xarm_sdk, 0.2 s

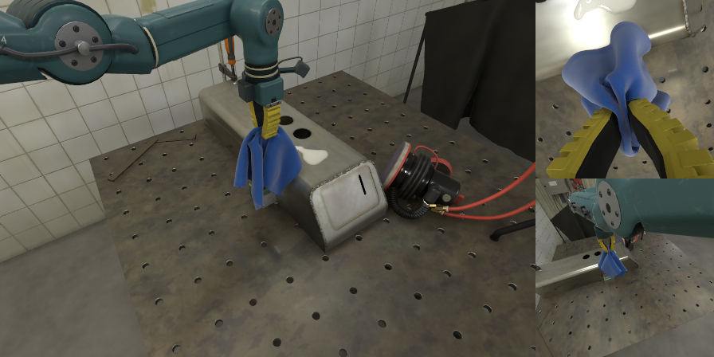R 431 88 1115, -1 0 -100, 0 -100 0, 5. Base. Camera 148 -411 1521, 36 63 -69, 85 -53 -5
arm.set_servo_cartesian([431.3, 88.1, 1115.2, 179.8, 0.4, -0.1])
arm.set_gripper_position(49)
base.move(0.0, 0.0, 0.0)

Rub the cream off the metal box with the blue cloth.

arm.set_servo_cartesian([435.3, 90.6, 1115.8, 180.0, 0.1, 0.0])
arm.set_gripper_position(50)
